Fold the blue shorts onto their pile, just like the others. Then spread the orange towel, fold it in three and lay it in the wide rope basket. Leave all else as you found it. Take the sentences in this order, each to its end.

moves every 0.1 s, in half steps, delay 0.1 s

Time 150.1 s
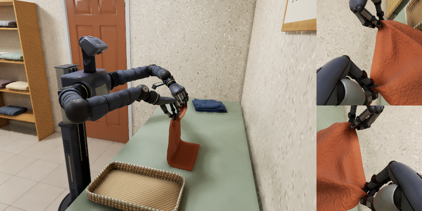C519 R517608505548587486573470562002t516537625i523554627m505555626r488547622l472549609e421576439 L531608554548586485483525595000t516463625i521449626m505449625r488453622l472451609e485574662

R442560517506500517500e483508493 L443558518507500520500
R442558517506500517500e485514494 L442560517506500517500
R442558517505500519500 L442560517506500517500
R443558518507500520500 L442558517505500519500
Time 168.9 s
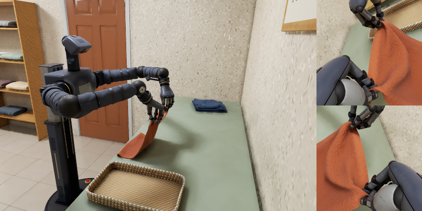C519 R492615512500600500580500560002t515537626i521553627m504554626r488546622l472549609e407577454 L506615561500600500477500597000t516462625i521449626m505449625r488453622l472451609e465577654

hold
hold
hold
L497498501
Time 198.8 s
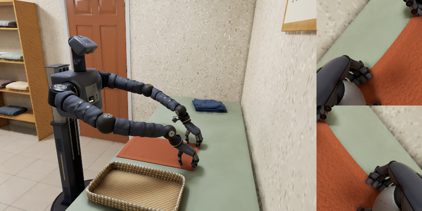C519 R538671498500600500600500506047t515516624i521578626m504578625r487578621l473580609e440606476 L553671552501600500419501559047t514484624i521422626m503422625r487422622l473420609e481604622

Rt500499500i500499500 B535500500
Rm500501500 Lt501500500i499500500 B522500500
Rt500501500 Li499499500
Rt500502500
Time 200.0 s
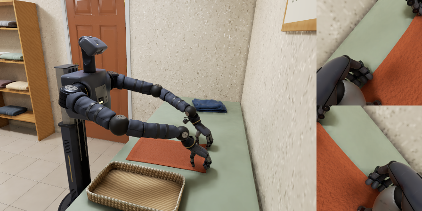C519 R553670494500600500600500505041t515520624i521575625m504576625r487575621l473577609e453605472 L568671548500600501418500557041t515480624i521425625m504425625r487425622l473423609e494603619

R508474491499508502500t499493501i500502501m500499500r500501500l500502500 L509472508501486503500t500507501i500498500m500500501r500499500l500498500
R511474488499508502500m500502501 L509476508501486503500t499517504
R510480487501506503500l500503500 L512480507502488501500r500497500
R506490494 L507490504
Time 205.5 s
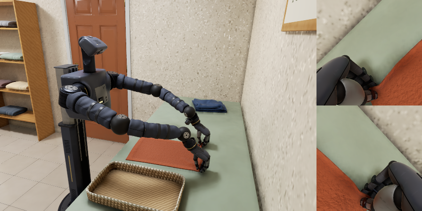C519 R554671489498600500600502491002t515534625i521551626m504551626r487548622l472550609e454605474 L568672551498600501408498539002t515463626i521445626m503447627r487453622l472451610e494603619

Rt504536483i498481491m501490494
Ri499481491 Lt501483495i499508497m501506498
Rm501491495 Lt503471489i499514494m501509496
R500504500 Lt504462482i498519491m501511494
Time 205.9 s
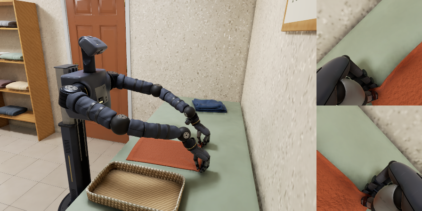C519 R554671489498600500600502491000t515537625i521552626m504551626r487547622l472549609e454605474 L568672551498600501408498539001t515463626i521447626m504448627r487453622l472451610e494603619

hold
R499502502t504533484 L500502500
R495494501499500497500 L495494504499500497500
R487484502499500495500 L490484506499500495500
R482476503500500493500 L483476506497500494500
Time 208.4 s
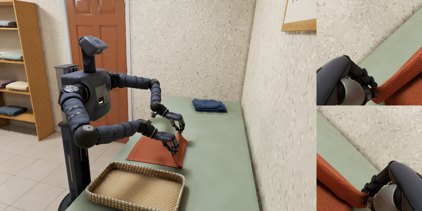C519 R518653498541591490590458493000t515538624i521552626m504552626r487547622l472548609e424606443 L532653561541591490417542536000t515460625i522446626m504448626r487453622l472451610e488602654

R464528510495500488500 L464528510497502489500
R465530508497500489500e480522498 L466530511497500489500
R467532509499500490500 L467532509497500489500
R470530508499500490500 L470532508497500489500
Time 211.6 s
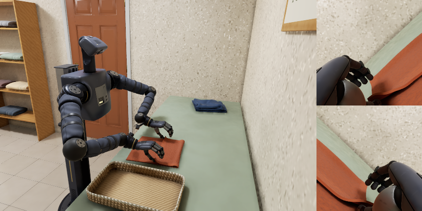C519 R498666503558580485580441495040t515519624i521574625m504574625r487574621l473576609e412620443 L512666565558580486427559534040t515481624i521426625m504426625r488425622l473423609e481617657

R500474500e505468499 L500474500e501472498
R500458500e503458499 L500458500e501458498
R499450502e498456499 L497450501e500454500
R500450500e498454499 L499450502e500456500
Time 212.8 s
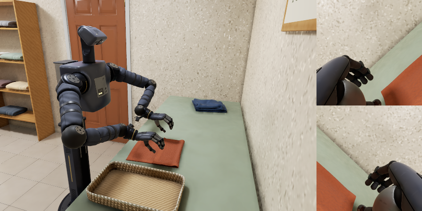C519 R498652503558580485580441496040t515519624i521574625m504574625r487574621l473576609e412605443 L512653565558580486427559534040t515481624i521426625m504426625r488425622l473423609e481603657

R481498505501496510500 L481498505504502509500
R474498508503496515500 L474498506504504514500
R472500509502496517500 L470498508504504516500
R466500511503496518500 L467498509508504518500
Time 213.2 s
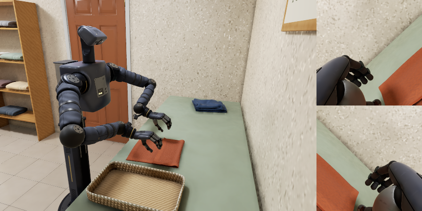C519 R493652505552585487585448497040t515519624i521574625m504574625r487574621l473576609e411604442 L508653566551585486423553537040t515481624i521426625m504426625r488425622l473423609e481602658

R463500511504496521500 L464500510508504518500e503484506
R461500512503496523500 L460500509509504521500
R461500512502494524500 L457500510508504523500
R459500511504494525500 L457500510508506523500
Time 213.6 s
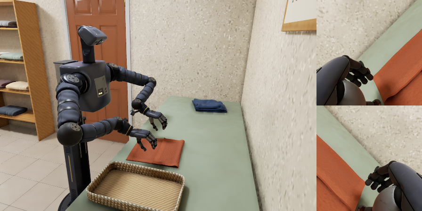C519 R485653507538592491592461499040t515520624i521574625m504574625r487574621l473576609e410601440 L499653569538592490418538542040t515481624i521426625m504426625r488425622l473423609e481599660

R458502513504494525500e501478491 L456502512509506524500
R457506514504496521500e501484494 L456504512508504523500
R458508513505500519500 L456508512505500519500
R457512510504500516500 L457514510504500516500e500502500
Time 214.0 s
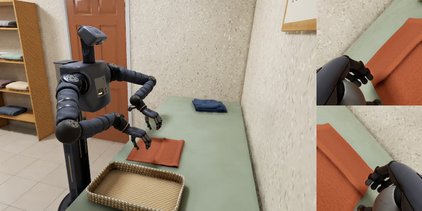C519 R475654510523597495597477501040t515520624i521574625m504574625r487574621l473576609e409597438 L489654571522597494414522546040t515481624i521426625m504426625r488425622l473423609e481597662

R459516511504500516500 L457518510503500515500e499502497
R461520512504500514500 L460520509504500514500e498506499
R463522511504500514500 L463522509504500514500
R467522509504500514500 L467522509504500514500
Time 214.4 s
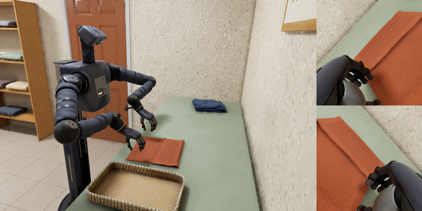C519 R466658512512599497599488500040t515520624i521574625m504574625r487574621l473576609e408598438 L480658573511599497412512547040t515481624i521426625m504426625r488425622l473423609e480598662

R471520506503500511500 L470520508503500511500
R475518507501500510500 L474518508504500509500
R478516506502500508500 L478514506502500508500
R488510505 L489508503
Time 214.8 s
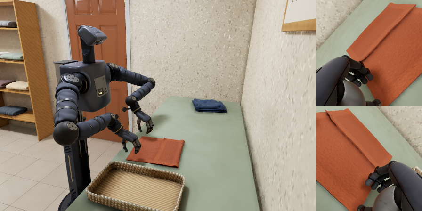C519 R460662514504600499600496500040t515520624i521574625m504574625r487574621l473576609e407599438 L474662575504600499412504547040t515481624i521426625m504426625r488425622l473423609e479600662

hold
R500500500 L500500500
hold
L500502500
R500506500 L500508500
R500514500 L499514502
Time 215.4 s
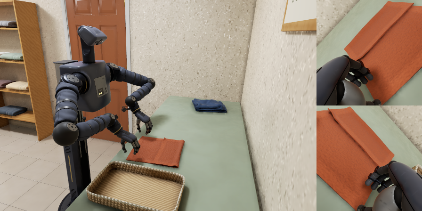C519 R459663514503600500600497500040t515520624i521574625m504574625r487574621l473576609e407600438 L473663575502600499412502547040t515481624i521426625m504426625r488425622l473423609e479601662

R498522499 L499520502
R498524499 L499524502
R500526500 L499528502
R500526500 L499526502e499506497
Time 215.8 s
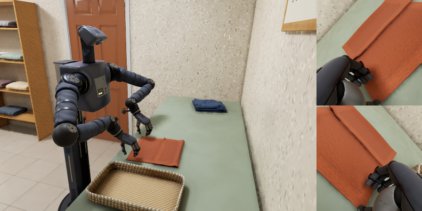C519 R459667514503600500600497500040t515520624i521574625m504574625r487574621l473576609e406602439 L473667575502600499412502547040t515481624i521426625m504426625r488425622l473423609e478603662

R500522500 L499522502
R501516498 L500518500
R500510500
hold
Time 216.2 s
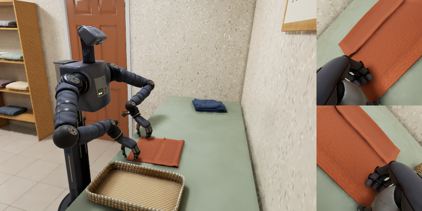C519 R459672514503600500600497500040t515520624i521574625m504574625r487574621l473576609e406604440 L473672576502600499412502547040t515481624i521426625m504426625r488425622l473423609e477605662

Rm500500501 L499502502
hold
Rt500505500i500497501m500497501r500496500l500497500 Lt500496500i500503501m500503501r500505500l500504500
R503500499i500496500m500495500r500495500l500496500 L503502499t500495500i500504501m500504501
Rt500505500i500495500m500495500r500495500 Lt500495500i500505500m500505500r500506500l500505500
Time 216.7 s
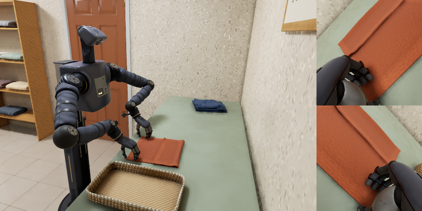C519 R459672514503600500600497500039t515520624i521574625m504574625r487574621l473576609e406604440 L473672576503600499412503547039t515480624i521426625m504426625r488426622l472424609e477605662

R505502499t500504500i500494500m500494500r500495500l500496500e509494501 L504504498t500496500i500507500m500506500r500506500l500505500
R505502499t499504500m500495500r500495500l500496500 L504504498t500496500i500507500m500506500r500506500l500505500
R505502499t499504500i500495500m500495500r500495500l500495500 L505502499t500496500m500505500r500506500l500505500
R504502500t500504500i500494500m500495500r500495500l500495500 Lt500496500i500507500m500505500r500506500l500505500
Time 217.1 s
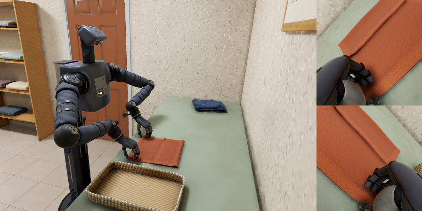C519 R460672514503600500600497500026t515526624i521568626m504567625r487567622l473571609e407603440 L474672575503600499412503547027t515474624i521432626m504432625r488434622l472431609e478605661

R506502501t500505500i500494500m500495500r500495500l500495500 L503504499t499496500i500508499m500505500r500506500l500505500
R506502501i500494500m500495500r500495500l500495500 L505504499t499496500i500508499m500505500r500506500l500505500
R504502500t500505500i500493500m500495500r500495500l500494500 L505504499t500495500i500508499m500505500r500506500l500505500
R504502500t500505500i500493500m500495500r500495500l500494500 L503504499t500495500m500505500r500506500l500506500
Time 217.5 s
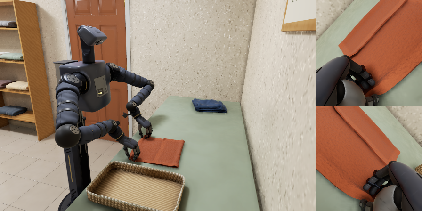C519 R461672514503600500600497500015t515531625i521562626m504561625r487561622l473565609e408603440 L475672575503600499412503547016t515470625i521440626m504438625r488441622l472437609e478604661

R504502500t500505500i500493500m500495500r500495500l500494500 L503502499t500495500i500506500m500505500r500506500l500506500
R504502500t500505500i500492499m500495500r500495500l500494500 L504502498t500495500i500506500m500505500r500506499l500506500
R504502500t500505500i500492499m500495500r500495500l500494500 L505504499t500494500i500506500m500505500r500506499l500506500
R504504500t500506500i500492499m500495500r500495500l500494500 L504504498t500493499i500507499m500505500l501506500
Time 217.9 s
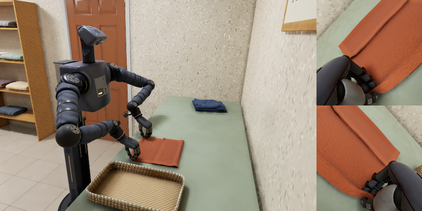C519 R462672514503600500600497500005t515536625i521555626m504556626r487555622l472557610e408603440 L476672574503600499412503547006t515466625i521446626m504444625r488449622l472444609e478604661

R504504500t500503499i500493498m500494500r500495500l500494500 L504504498t500496499i500502499m500505500l501506500
Ri499497499m500494499r500495500 Lm500505500
R503504499t500507498i499497499m500498499 Lm500505500
Rt501520494i498492497m500497497 Lt501483495i499509497m501502498
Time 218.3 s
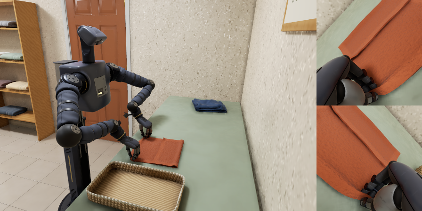C519 R463672514503600500600497500003t515534626i522552626m504551626r487549622l472550610e409603440 L476672574503600499412503547002t515466625i521448626m504449626r488453621l473451610e478604661

Rt503531488i498486494m501494496 Lt503472489i499515494m501505496
Rt504538483i498481491m501491495 Lt505463483i498519492m501507495
hold
hold
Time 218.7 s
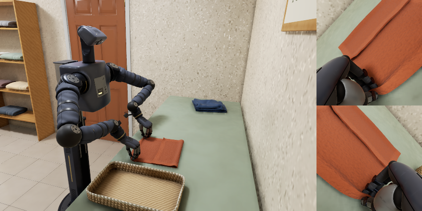C519 R463672514503600500600497500001t514536625i519552626m504552626r487547622l472549610e409603440 L476672574503600499412503547000t516464625i523449626m504449625r488453621l473452609e478604661

hold
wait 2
R506494497501500503500 L507494500501500503500
R515484495501500505500 L514484496501500505500
R519478495500500507500 L519478495503500506500
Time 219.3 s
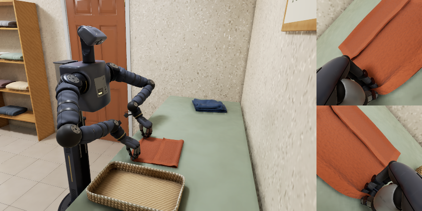C519 R463671514502600500600498500000t515537625i521552626m504553626r487547622l472549610e409603440 L477671574502600499412502547000t516463625i523449626m504450625r488453621l473452609e479603661

R521474496500500507500 L521474496503500506500
R524472495502500508500 L524472495502500508500
R525470493502500508500 L525470493502500508500e515466497
R527470493502500508500 L527468493502500508500
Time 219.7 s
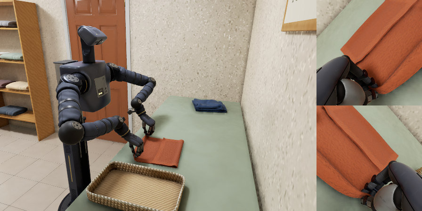C519 R468666513496600501600504500000t515537625i521552626m504553626r487547622l472549610e412599440 L481666573496600501412496547000t516463625i523449626m504450624r488453621l473452609e481599661

R531468490502500508500 L530468492501500510500
R533468491503500511500 L533468491503500511500
R535468492503500511500 L535468492503500511500
R536468490502500513500e527466502 L536468490503500511500
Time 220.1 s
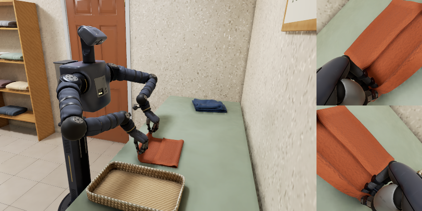C519 R474659511490599503599510500000t515537625i521552626m504553626r487547622l472549610e415594439 L487659571489599502412489546000t516463625i523449626m504450624r488453621l473452609e484592660

R537470489502500513500 L537470491504500514500
R538472490504500514500 L538472490504500514500
R540474491504500514500 L539474488504500514500
R541478489504500514500 L541478489504500514500
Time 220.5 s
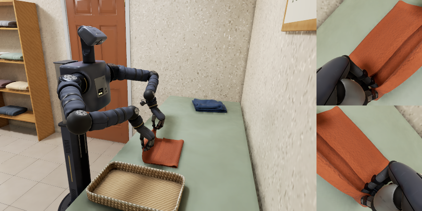C519 R481653509480598505598520500000t515537625i521552626m504552626r487547622l472549610e421588440 L495653569480598505414480546000t516462625i523449626m504450624r488453621l473452609e486586659

R541484489504500514500 L541484489504500514500e512480484
R540494491505500512500 L540494491502500513500e511484481
R540502491503500511500 L540502491502500513500
R539510488502500513500 L540510491505500512500
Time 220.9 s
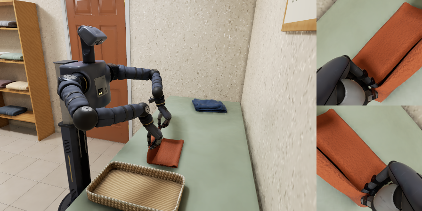C519 R490649507471595508596529501000t515537625i521552626m504552626r487547622l472549610e426585443 L503649567470595507416470546000t516462625i523449626m504450624r488453621l473452609e488582655

R539514488504500514500 L541514489505500512500
R538520490504500514500 L538520490502500513500
R538522490502500513500 L536522490502500513500
R536522490503500511500 L536524490503500511500
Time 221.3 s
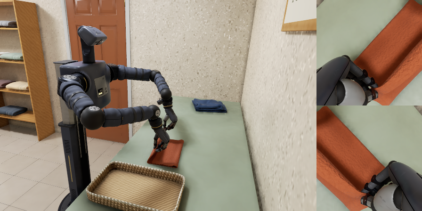C519 R498652505461592510592539502000t515537625i521552626m504552626r487547622l472549610e433586448 L511652565461592509419461545000t516462625i523449626m504450624r488453621l473452609e491583649

R533524491503500511500 L533526491503500511500
R530528492501500510500 L533528491503500511500
R530530492501500510500 L532528493504500509500
R528530491502500508500 L529528494502500508500
